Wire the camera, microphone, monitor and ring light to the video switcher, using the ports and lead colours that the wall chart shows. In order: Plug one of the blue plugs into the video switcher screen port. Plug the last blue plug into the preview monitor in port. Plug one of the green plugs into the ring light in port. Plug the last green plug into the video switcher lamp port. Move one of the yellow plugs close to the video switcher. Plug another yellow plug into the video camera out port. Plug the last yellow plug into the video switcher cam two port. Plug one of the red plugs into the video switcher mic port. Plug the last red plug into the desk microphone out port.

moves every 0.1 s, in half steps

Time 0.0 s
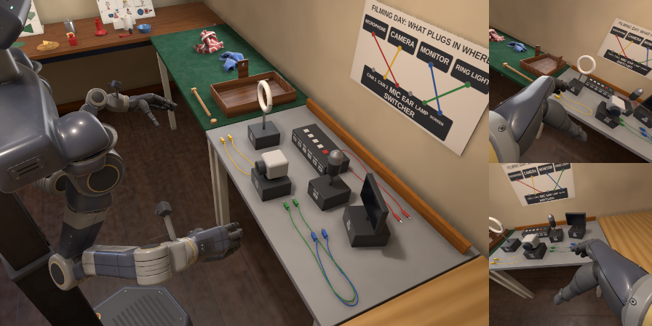C542 R479683386494569572599494514096t515488623i521606624m504606625r487607622l472604602e394691365 L424682517579554471461509408096t515512623i521394624m504394625r487393622l472396602e343697448

R497500499 L497500499
hold
R499500503
R500502506503500501500
R504506509505500502500e506506515
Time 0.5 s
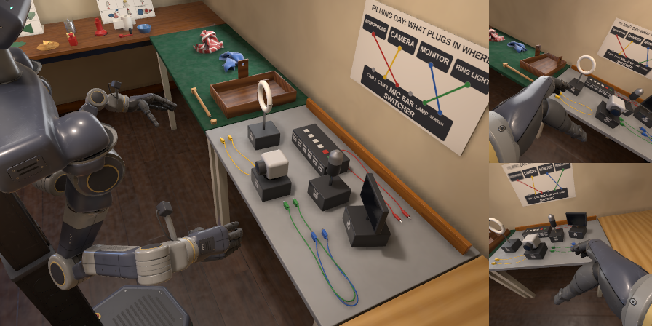C542 R479684387493568573599495514096t515488623i521606624m504606625r487607622l472604602e394691366 L424682517579554471461509408096t515512623i521394624m504394625r487393622l472396602e343697447

R506508515507500501500e509508522
R508508520507498501500e510508524
R510508524509498501500e512508525 L500498500
R511508528509498501500e514510529
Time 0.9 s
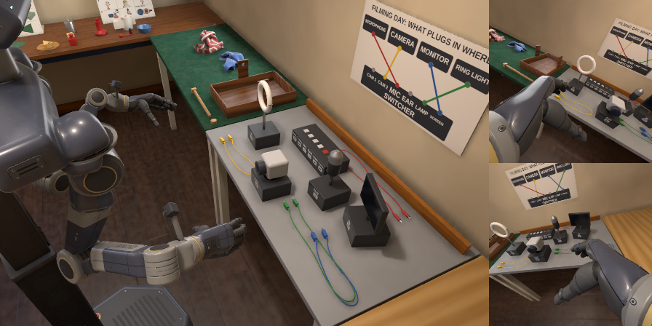C542 R481686392492563577599495515096t515488623i521606624m504606625r487607622l472604602e396693371 L424682517579554471461509408096t515512623i521394624m504394625r487393622l472396602e343697447

R515508531509498501500e519512531
R519506536509496501500e524512531
R523502536508496499500e530510531
R528498538507494497500e534510529
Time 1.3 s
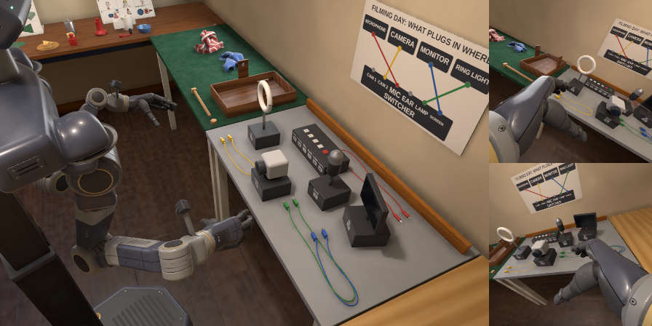C542 R486687400490558581598493517096t515488623i521606624m504606625r487607622l472604602e401695378 L424682517579555471461509408096t515512623i521394624m504394625r487393622l472396602e343697448

R531496539507494495500e537510528 L497500499
R535494538504494494500e542510524
R536490535500492494500e547508520
R539488532496492491500
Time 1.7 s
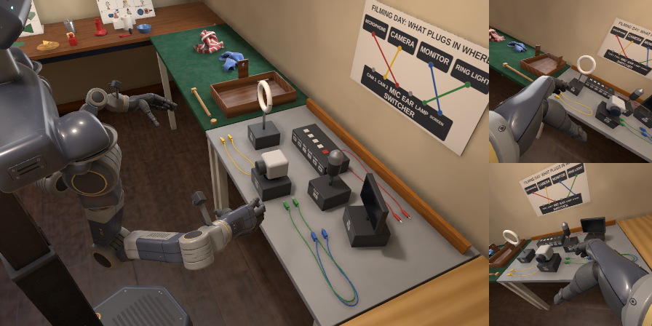C542 R494685409487557581597489523096t515488623i521606624m504606625r487607622l472604602e411697383 L424682517579555471461509408096t515512623i521394624m504394625r487393622l472396602e343697448

R542486528494492490500
R540486525492492490500e554504500
R539486516487492490500e553500491
R541490509483492490500e553498483
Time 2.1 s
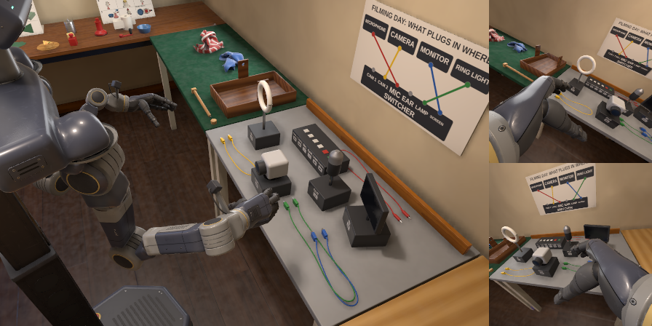C542 R504683413487565575594484530096t515488623i521606624m504606625r487607622l472604602e423698383 L424682517579555471461509408096t515512623i521394624m504394625r487393622l472396602e343697448

R537494506481492490500e551496477
R536498498477494492500e547494472
R533500491475494491500e544492469
R529504486473496492500e538492465
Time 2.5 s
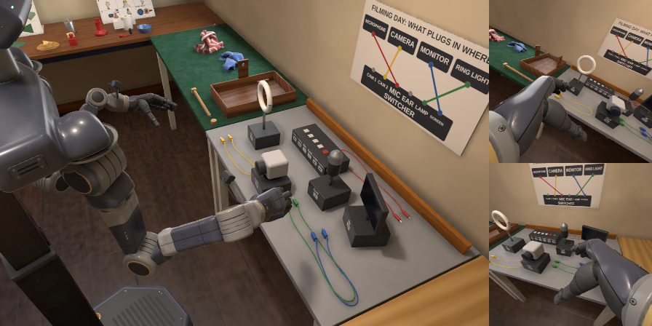C542 R512684412487578562591485538096t515488623i521606624m504606625r487607622l472604602e434696377 L424682517579555471461509408096t515512623i521394624m504394625r487393622l472396602e343697447

R525510481474498495500e532490461
R522514476475498497500e529488460
R521516472473498498500e525488462
R516516470475498497500e520488464
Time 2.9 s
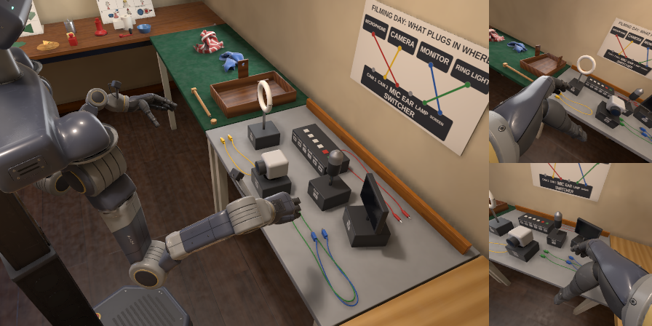C542 R518688406488589544590491542096t515488623i521606624m504606625r487607622l472604602e441694368 L424682517579555471461509408096t515512623i521394624m504394625r487393622l472396602e343697447

R511516469478500498500e514488464
R509516470478500500500e511488468
R507514474483500500500e510488472
R504512477485500500500e506492478
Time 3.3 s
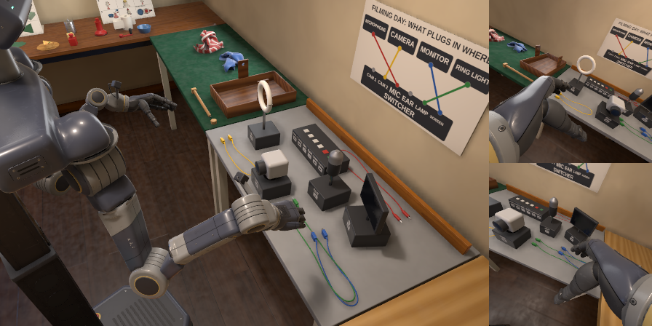C542 R520692399487594531590498543096t515488623i521606624m504606625r487607622l472604602e443691361 L424682517579555471461509408096t515512623i521394624m504394625r487393622l472396602e343697447

R501508482489500500500e504494483
R500504489494500500500e503494490
R500500494496500500500
hold
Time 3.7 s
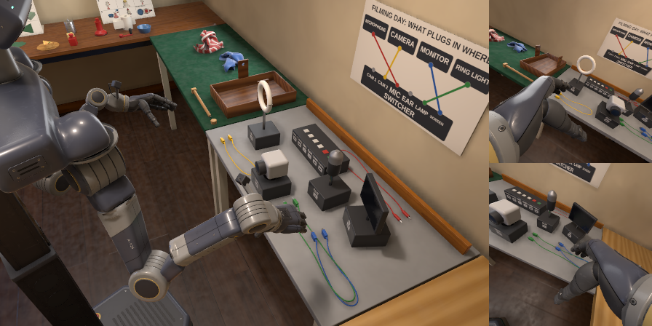C542 R520693397487596526590500543096t515488623i521606624m504606625r487607622l472604602e444690358 L424682517579555471461509408096t515512623i521394624m504394625r487393622l472396602e343697447

hold
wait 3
R494498500
hold
hold
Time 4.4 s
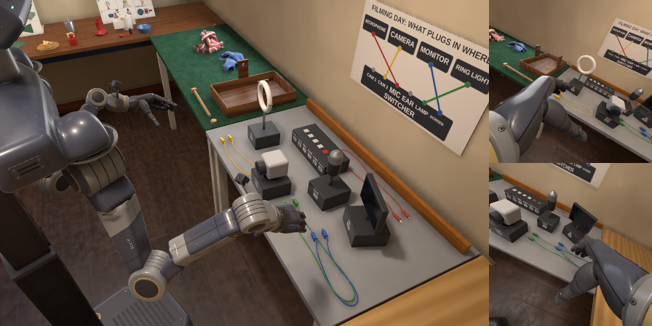C542 R520693397487596526590500543096t515488623i521606624m504606625r487607622l472604602e443690358 L424682517579555471461509408096t515512623i521394624m504394625r487393622l472396602e343697447

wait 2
Ri501500500r500494501l500499500
Ri502500500m501500500r500467498l502482507
Rm502500500r502439474l505451500
Ri502500500r502445453l507438474
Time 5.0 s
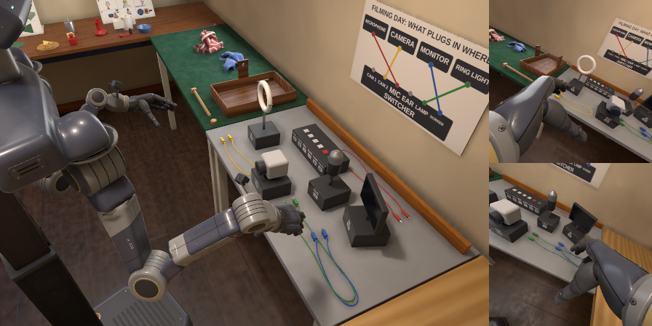C542 R520693397487596526590500543096t515488623i523605624m505606625r486555608l473567608e443690358 L424682517579555471461509408096t515512623i521394624m504394625r487393622l472396602e343697447

Rr504470452l505457455
Rr502495472l503486462
Rr500499491l501500480
Rr500500495
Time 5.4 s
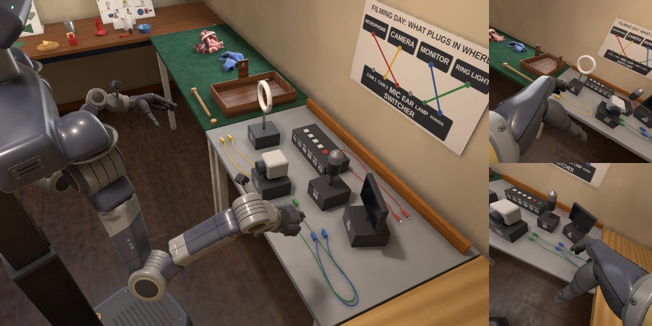C542 R520693397487596526590500543096t515488623i524605624m506606625r490540569l479539562e443690358 L424682517579555471461509408096t515512623i521394624m504394625r487393622l472396602e343697447

R499502498t500501500i500497501l501500496 L496494502
R501514497t500510503i499492503m500495501r500500497l500500497 L496486506501500502500
R507530495497498499500t500502501i500495501m500498500l500500499 L495472515502500504500
R511548491495496498500t500508501i500489500m500490500 L495456524500500506500
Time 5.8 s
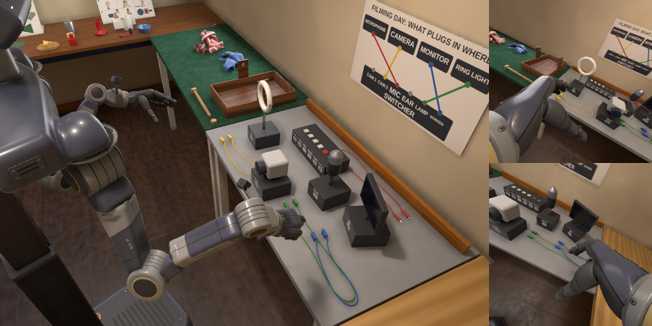C542 R521698396487596525590500544093t515492624i523597627m506603626r490540566l479539559e442691359 L423678520578556472461508408096t515512623i521394624m504394625r487393622l472396602e345697451

R515562489493496499500t500510500i500494499m500489500 L494440533502500510500
R517566489493496499500i500496498m500489500 L491424541503500512500
R515556489495496498500i500493499m500489500 L488418544502500514500
R510540492497496497500t500504499i500490500m500488500 L486420545502498516500
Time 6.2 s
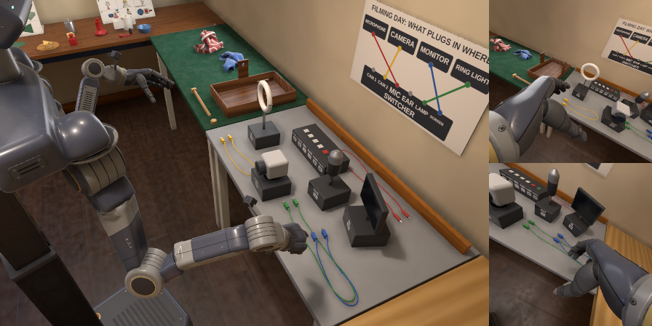C542 R525711394487597520588502547070t515504625i523588625m506588626r490540566l479539559e440692361 L422662529572564473460506408096t515512623i521394624m504394625r487393622l472396602e356696473

R503524497t500508499i500488500m501488500 L478432541502496516500
R499508498t500510500i500489500m501488500 L468452533503494518500
Rt500510500i500488500m500487500 L454476525505492522500
Rt500511500i500493500m500494500 L443500519506488526500
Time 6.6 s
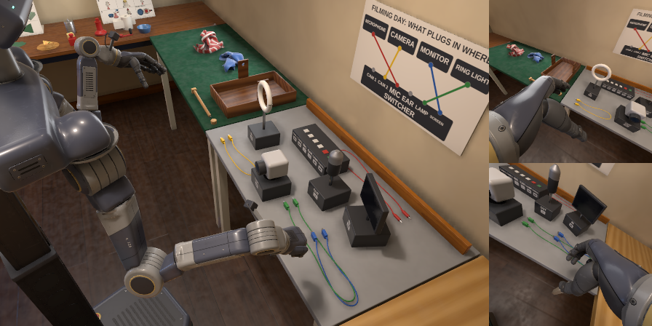C542 R526713393488597520588501548043t515515625i524573626m506572626r490540566l479539559e439692362 L414654536562575479465502406096t515512623i521394624m504394625r487393622l472396602e362688492

Rt500510500i500494500m500495500 L435520516507486527500
Rt500501499m500497499 L431530515507486527500
Rt501512497i499490498m500491497r500501498l500500499 L433534515506486526500
Rt500502500i500499500m500499500r500501500l500500501 L441534513505486522500
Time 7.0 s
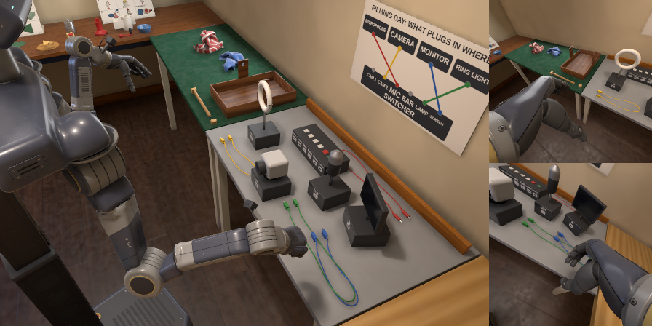C542 R526713393488597520588501548026t516525623i523565625m506565624r490540565l479539559e439692362 L399661540548587489476501403096t515512623i521394624m504394625r487393622l472396602e358688493

Rt501514498i500494499m500495499r500500499l500500499 L454528510502490516500
Rt499498501i501504501m500504501r500500501l500500501 L468518507501494513500
L480510504501496508500
Rt499495501r500500501
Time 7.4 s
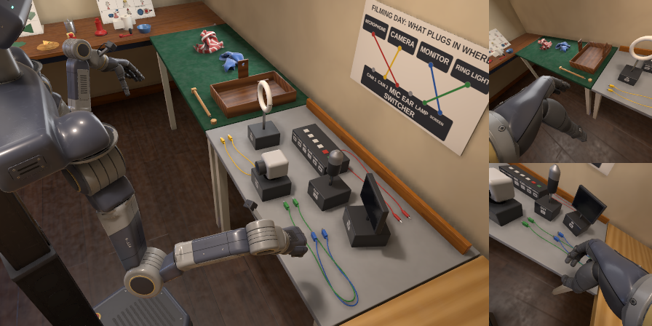C542 R526713393488597520588501548028t515526624i524568625m506568625r490540566l478539560e439692362 L393665542542591492480500402096t515512623i521394624m504394625r487393622l472396602e356689491

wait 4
L497500497
hold
hold
L497498499
hold
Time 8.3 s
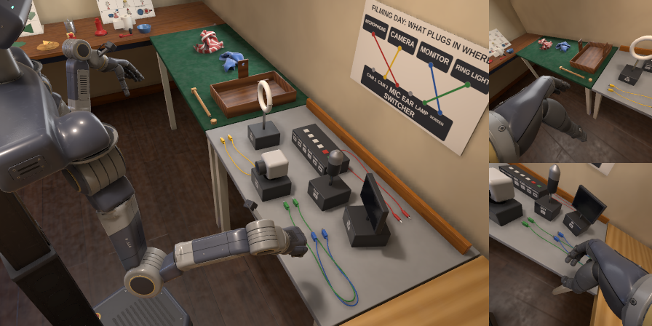C542 R526713393488597520588501548029t515525624i524568626m506569625r490540566l478539560e439692362 L393665542541591492480500402096t515512623i521394624m504394625r487393622l472396602e355690491

hold
B503502498
B510507495
B518512491
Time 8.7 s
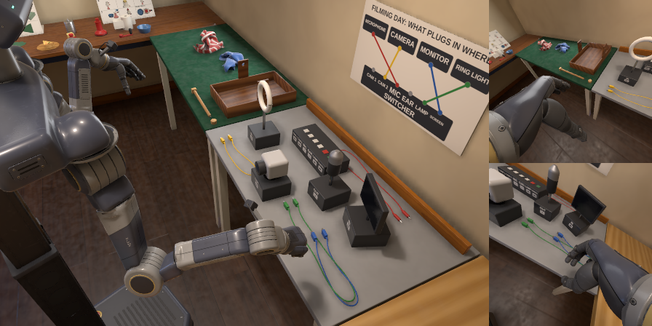C542 R526713394488597520588501547029t515525624i524568626m506569625r490540566l478539560e439692363 L395664543541591492479501402096t515512623i521394624m504394625r487393622l472396602e356689493

L499504509 B526517486
B533522483
R500500506498500501500 B539526480
B545529477
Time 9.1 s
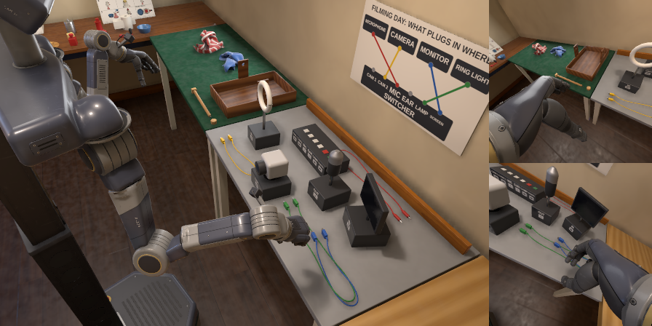C542 R530713404489597520591502542029t515525624i524568626m506569625r490540566l478539560e441692376 L407665561541591489474500404096t515512623i521394624m504394625r487393622l472396602e365689510

B549532474
B552534472
B555535471
B557536471
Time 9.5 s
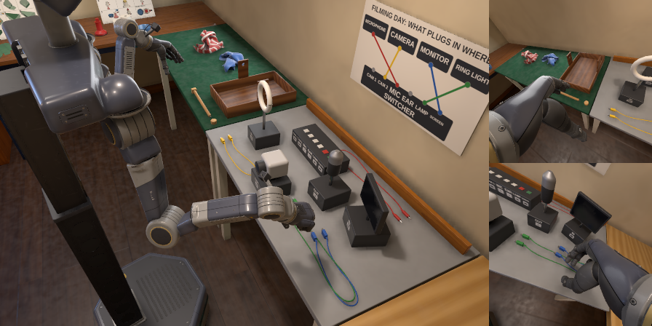C542 R536713417491597521594502534029t515525624i524568626m506569625r490540566l478539560e445692396 L427665584540591486465500406096t515512623i521394624m504394625r487393622l472396602e380689537

B557537470
B557536470
B555535472
B551533474
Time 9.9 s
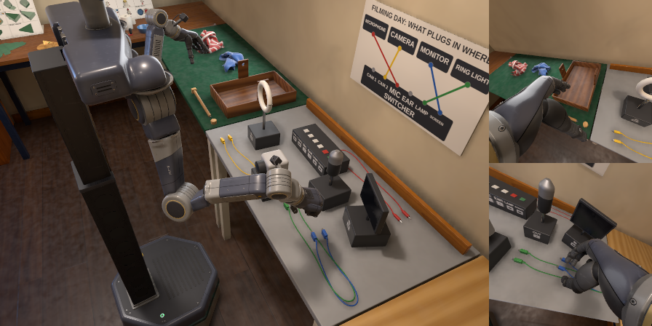C542 R544713432493597521597502525029t515525624i524568626m506569625r490540566l478539560e452692418 L451665608538591482457500410096t515512623i521394624m504394625r487393622l472396602e400689564

B547531475
B543528477
B537524481
B530520484
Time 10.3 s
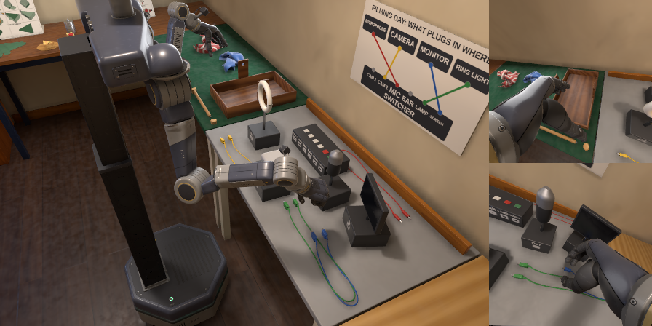C542 R551713441494597522598502519029t515525624i524568626m506569625r490540566l478539560e458692435 L469665623537591479451500413096t515512623i521394624m504394625r487393622l472396602e416689583

B523515488
B515510492
B508505496
hold
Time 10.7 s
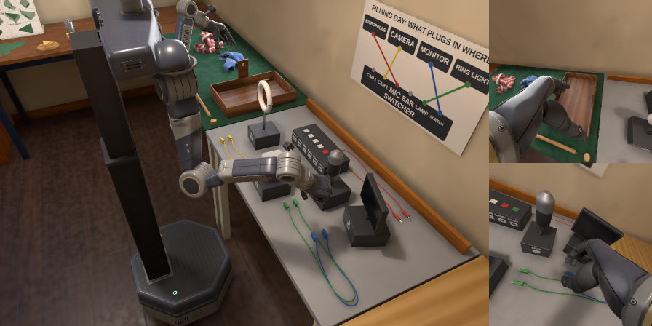C542 R553713444495597522599502517029t515525624i524568626m506569625r490540566l478539560e461692441 L475665627537591479449500414096t515512623i521394624m504394625r487393622l472396602e423689591

hold
hold
hold
hold
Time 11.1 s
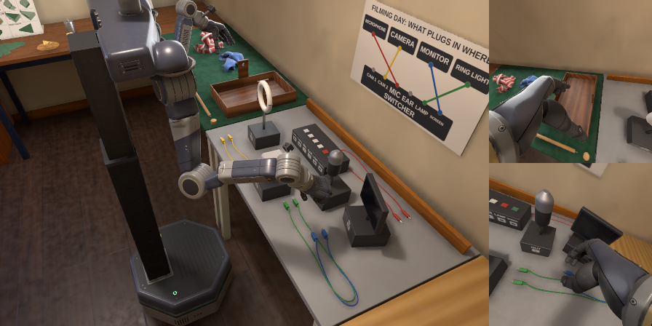C542 R553713443495597522599502517029t515525624i524568626m506569625r490540566l478539560e461692441 L475665626537591479449500414096t515512623i521394624m504394625r487393622l472396602e423689591

hold
hold
hold
hold
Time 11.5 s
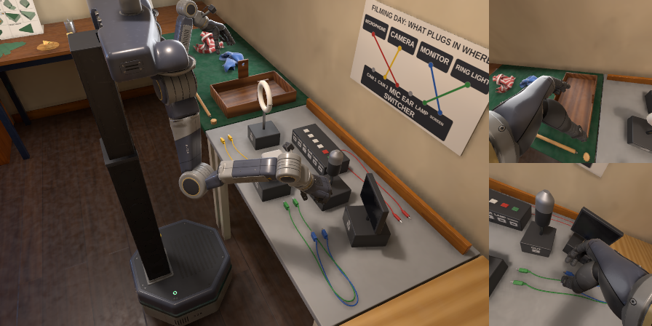C542 R553713443495597522599502517029t515525624i524568626m506569625r490540566l478539560e461692441 L475665627537591479449500414096t515512623i521394624m504394625r487393622l472396602e423689591

R497500499
R500510496
R502522488497498499500
R506542478495496498500
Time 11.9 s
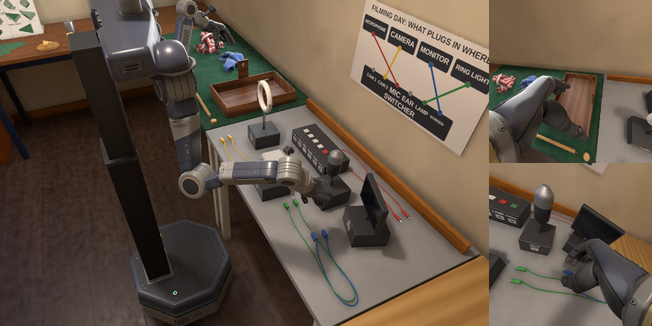C542 R553717441495598521598501518029t515525624i524569626m506569625r490540566l478539560e461692441 L475665627537591479449500414096t515512623i521394624m504394625r487393622l472396602e423689591

R509560470493496499500
R512578465492494497500
R513588462490492496500
R511582468490492496500
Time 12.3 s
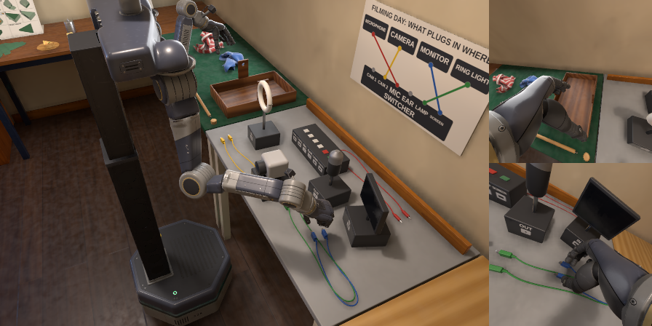C542 R556735433495599514597501523029t515525624i524569626m506569625r490540566l478539560e461692441 L475665627537591479449500414096t515512623i521394624m504394625r487393622l472396602e423689591

R509570475491494495500
R506550483494496496500
R502532488495496498500
R500514496
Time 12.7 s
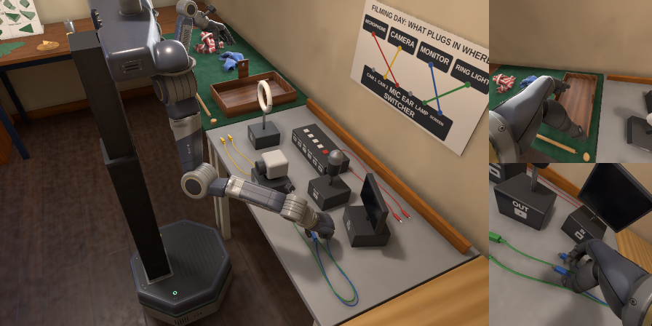C542 R558745430497599510596501526029t515525624i524569626m506569625r490540566l478539560e463692440 L475665627537591479449500414096t515512623i521394624m504394625r487393622l472396602e423689591

hold
hold
R480500508t500503500i500497500m500497500
R461504516t501507499i499496499m500497499r500500499l501500499
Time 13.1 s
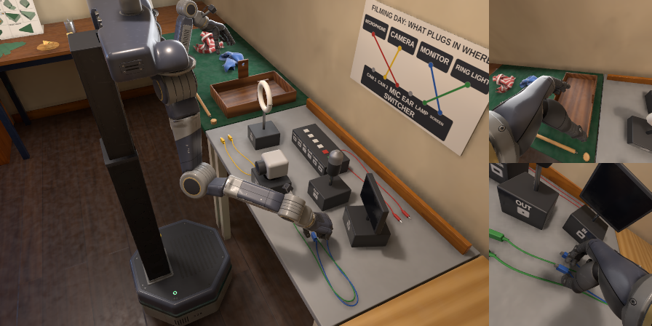C542 R555745431497599510596500526026t515526624i524567626m506568625r490540566l478539560e461692442 L475665626537591479449500414096t515512623i521394624m504394625r487393622l472396602e423689591

R451508522499498498500t500503500i500496500m500498500r499500500l501500500
R449508523t500503500i500495500m500496500r499500500
R464514517t500502501m500497501r500500501
R481520508m500496501
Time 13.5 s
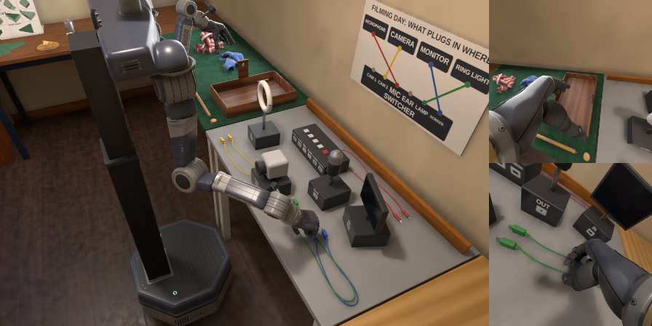C542 R547748435498600509596499527017t515531624i524562625m506564625r490540566l479539560e454696451 L475665627537591479449500414096t515512623i521394624m504394625r487393622l472396602e423689591

R492516501t500507498i499496499m500497499r500500499l500500499
Rt500501500i500501500m500498500r500500499l500500499
Ri500501500l500499500
Rr500500501l500500501
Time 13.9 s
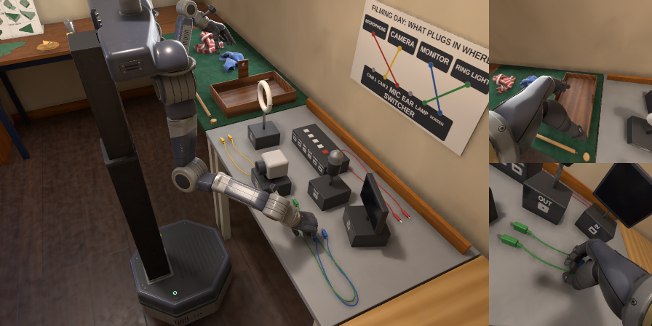C542 R546750435498600510596500527014t515532624i523562625m506561625r490540566l479539559e453696452 L475665627537591479449500414096t515512623i521394624m504394625r487393622l472396602e423689591

hold
hold
R499498498
hold
hold
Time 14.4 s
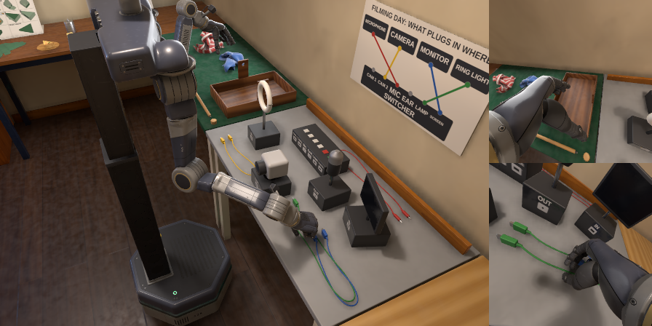C542 R547750435498600510596500527015t515532624i524562625m506561625r490540566l478539560e454696451 L475665627537591479449500414096t515512623i521394624m504394625r487393622l472396602e423689591

hold
R500502500
R500506500e498498490
R498506501
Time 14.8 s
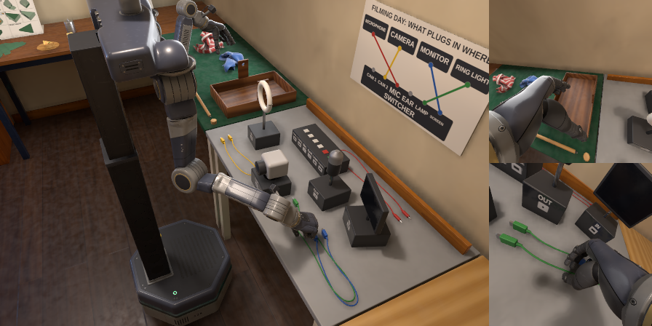C542 R547751435497600509596500527015t515532624i524562625m506561625r490540566l478539560e453696451 L475665627537591479449500414096t515512623i521394624m504394625r487393622l472396602e423689591

R497506499
R497508499
R497510499
R497512499
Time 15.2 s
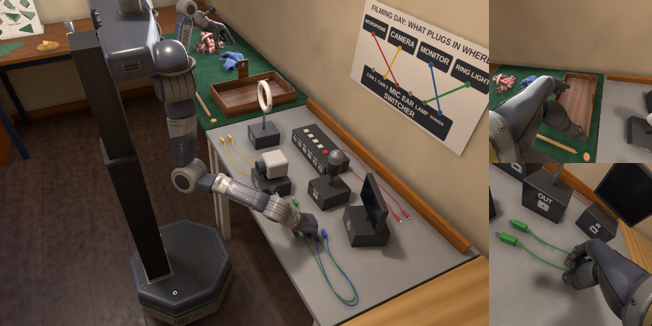C542 R547752435498600510596499527014t515532624i524562625m507561625r490540566l478539560e453696450 L475665627537591479449500414096t515512623i521394624m504394625r487393622l472396602e423689591

R497498499m500501501
Rm500502501
hold
Rm500501500
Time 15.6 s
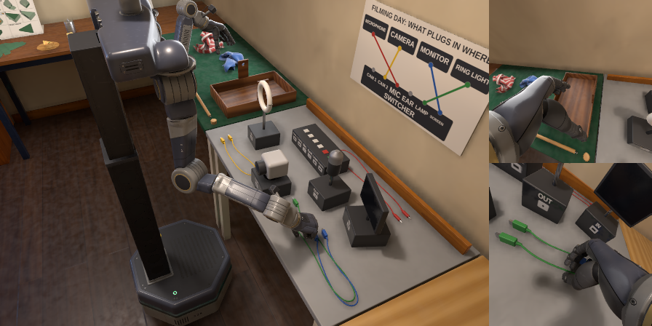C542 R547751435498600510596500527015t515532625i524562625m506561625r490540566l478539560e453696450 L475665627537591479449500414096t515512623i521394624m504394625r487393622l472396602e423689591

hold
hold
R499486498
R503474497503498501500t500498500i500502500m500502500
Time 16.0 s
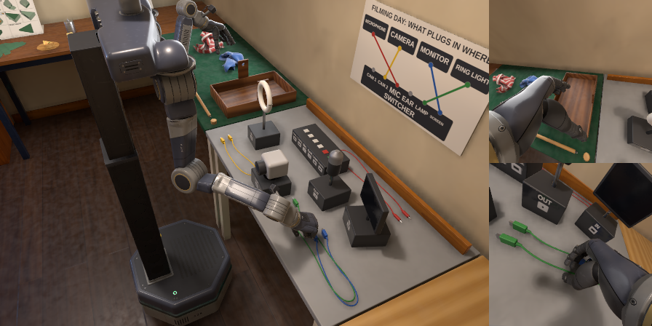C542 R547750435497599510596500527015t515532625i524562625m507562625r490540566l478539560e453696450 L475665627537591479449500414096t515512623i521394624m504394625r487393622l472396602e423689591

R518474491
R535482486t500497500i500503500m500503500
R544490482
R542496481
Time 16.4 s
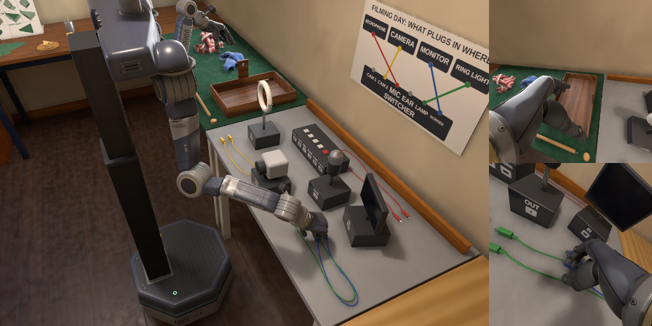C542 R555746432497599511596500528021t515529625i524565625m506564625r490540566l478539560e459693443 L475665627537591479449500414096t515512623i521394624m504394625r487393622l472396602e423689591

R527504487t500499500i500501500
R510512494
R497512499
R493510499m500504503
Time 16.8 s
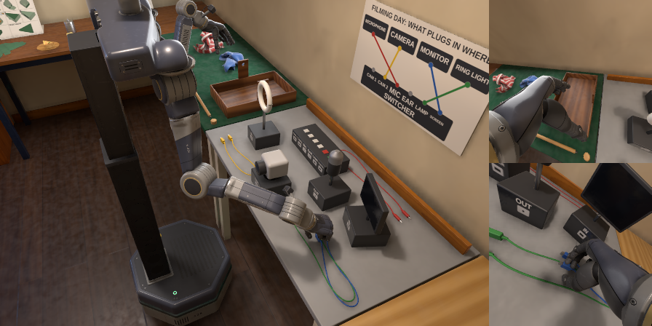C542 R557747430498599511596499528021t515528624i523565625m506563623r490540566l478539560e462692440 L474665627537591479449500414096t515512623i521394624m504394625r487393622l472396602e423689591

R490510497m500505503
R490510497
R488510498m500505503
R488510498m500505503
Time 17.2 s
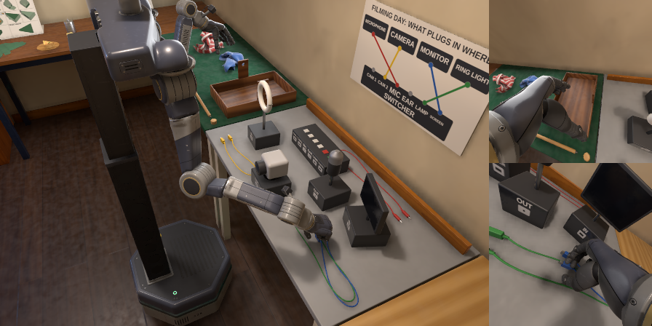C542 R557747430498599510596499528022t515528624i524566625m506564624r490540566l478539560e462692441 L475665627537591479449500414096t515512623i521394624m504394625r487393622l472396602e423689591

R490512497m499505503
R490512497m499505503
R490512497i500500501m500506503
R490512497m500506503
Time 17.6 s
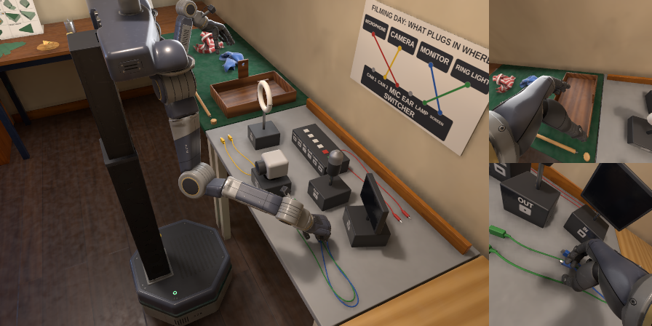C542 R556746430498599511596499528022t515528624i523565625m506565625r490540566l478539560e461692441 L474665627537591479449500414096t515512623i521394624m504394625r487393622l472396602e423689591

R490512497
R488512498i501501500
R488512498
R489512500
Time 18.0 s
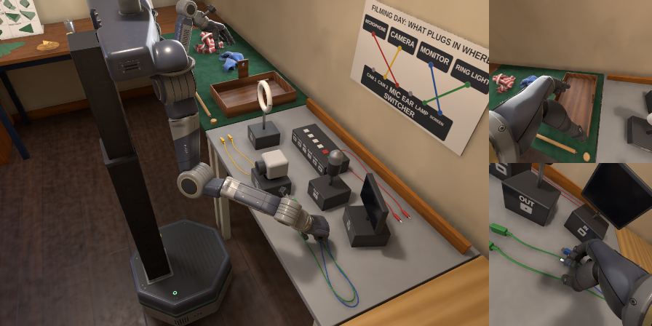C542 R554747429498599510596499528022t515528624i524565625m506565626r490540566l478539560e460693442 L475665627537591479449500414096t515512623i521394624m504394625r487393622l472396602e423689591

R489510500
R487510499m501505502
R487508499
R487504499i499500500m501502500
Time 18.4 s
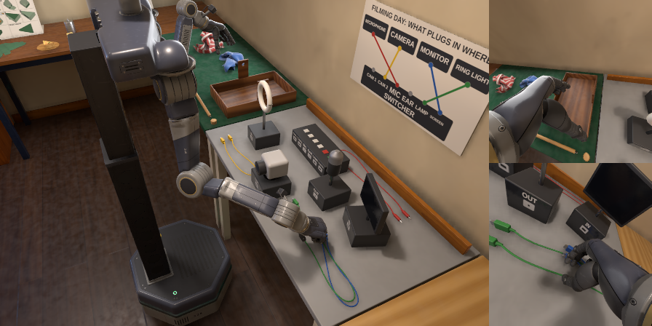C542 R552748429497599511596500528024t515528624i524566626m507569627r490540566l478539560e459693443 L475665627537591479449500414096t515512623i521394624m504394625r487393622l472396602e423689591

R488502498m500500499
R490502497m500498499
R493500499m500497499
Rm500497499
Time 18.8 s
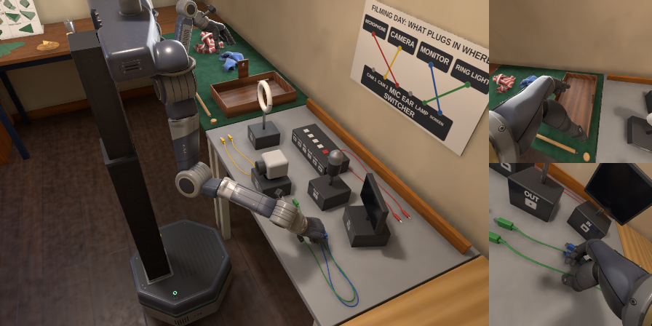C542 R551749428497599511596500528023t515528624i523566626m507567626r490540566l478539560e458694444 L475665627537591479449500414096t515512623i521394624m504394625r487393622l472396602e423689591

hold
hold
hold
hold
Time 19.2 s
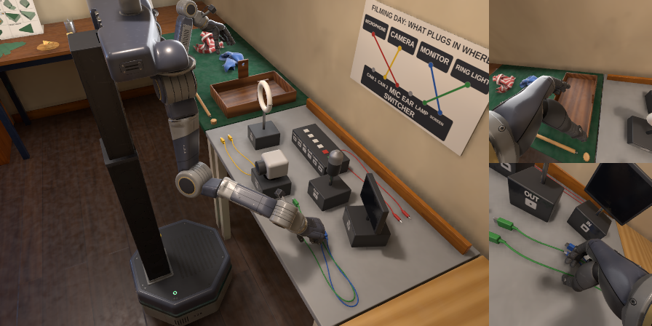C542 R551749428497599511596500528023t515528624i523566626m507566625r490540566l478539560e458694444 L475665627537591479449500414096t515512623i521394624m504394625r487393622l472396602e423689591

hold
hold
R497502499
R497506499
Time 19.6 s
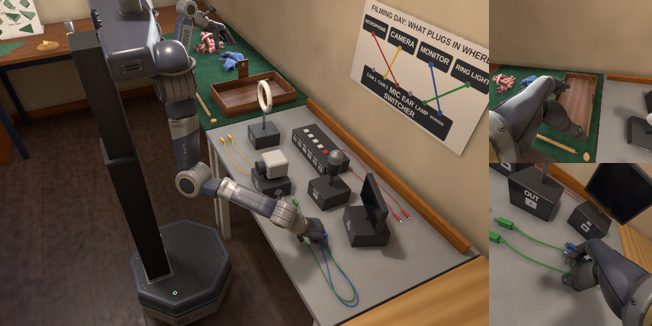C542 R551749428497599511596500528023t515528624i523566626m507566625r490540566l478539560e458694444 L475665627537591479449500414096t515512623i521394624m504394625r487393622l472396602e423689591

R498508501
R498508501
R498508501
R498508501
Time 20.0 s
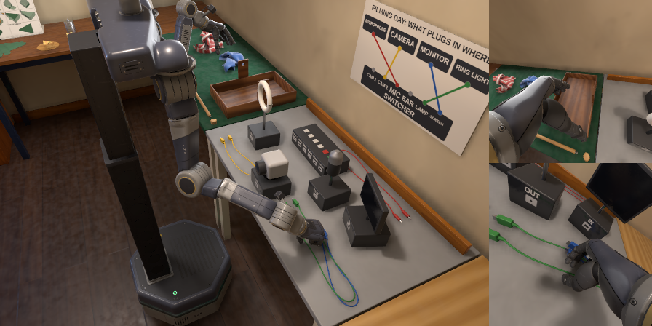C542 R551751428497599511596500528022t515528624i523566626m507565625r490540566l478539560e458694444 L475665627537591479449500414096t515512623i521394624m504394625r487393622l472396602e423689591

R500508500m499500500
R497510499
R497514499
R499500498
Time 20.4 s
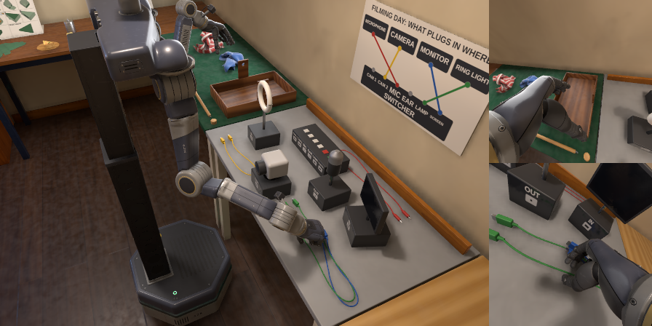C542 R551751429497599510596500528022t515528624i523566626m506564624r490540566l478539560e458693443 L474665627537591479449500414096t515512623i521394624m504394625r487393622l472396602e423689591

R497500499
hold
hold
Rm501502502
